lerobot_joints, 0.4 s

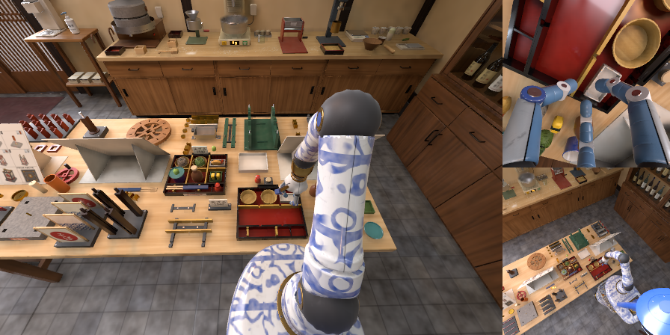R joints 4 35 -2 121 6 25 -11, 447 -34 93, -1 2 -100, 100 1 -1, 29, tips 0 -23 147, 20 11 146, -19 11 146. Torso joints 586. Base. Camera 16 150 825, 63 -2 -77, -3 -100 0
{"j1.pos": 4.2, "j2.pos": 34.5, "j3.pos": -2.0, "j4.pos": 120.6, "j5.pos": 5.7, "j6.pos": 25.5, "j7.pos": -11.4, "grip.pos": 20, "thumb_x.pos": 0.0, "thumb_y.pos": -22.6, "thumb_z.pos": 146.9, "index_x.pos": 19.7, "index_y.pos": 11.3, "index_z.pos": 146.5, "middle_x.pos": -19.3, "middle_y.pos": 11.1, "middle_z.pos": 146.4, "t1.pos": 585.5, "forward.pos": 0.0, "left.pos": 0.0, "turn_left.pos": 0.0}

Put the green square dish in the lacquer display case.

{"j1.pos": 18.5, "j2.pos": 35.3, "j3.pos": -2.5, "j4.pos": 114.9, "j5.pos": 4.2, "j6.pos": 30.5, "j7.pos": -23.0, "grip.pos": 22, "thumb_x.pos": 0.0, "thumb_y.pos": -22.5, "thumb_z.pos": 146.9, "index_x.pos": 19.9, "index_y.pos": 11.3, "index_z.pos": 146.5, "middle_x.pos": -20.4, "middle_y.pos": 11.8, "middle_z.pos": 146.4, "t1.pos": 585.5, "forward.pos": 0.1, "left.pos": 0.0, "turn_left.pos": 0.0}
